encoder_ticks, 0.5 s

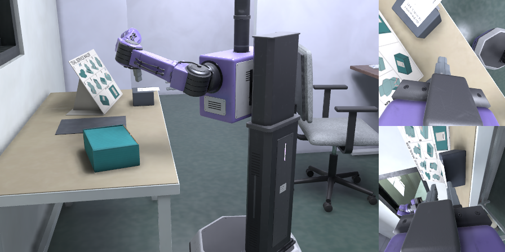R joints 61 58 104 91 2 -22 -9, 648 -163 93, 62 78 -10, -6 -8 -99, 26. L joints 109 24 78 71 -40 -91 -18, 614 65 170, 13 -26 -96, -99 -1 -13, 0. Torso joints 588. Base. Camera -971 1371 585, 66 -69 -31, -73 -69 -2
2739,2711,3235,3088,2076,1795,1942,26,3290,2322,2939,2858,1589,1014,1843,0,588,0,0,2048

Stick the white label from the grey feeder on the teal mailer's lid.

2720,2586,3255,2981,2084,1807,1888,26,3290,2321,2939,2857,1590,1014,1843,0,588,0,0,2048
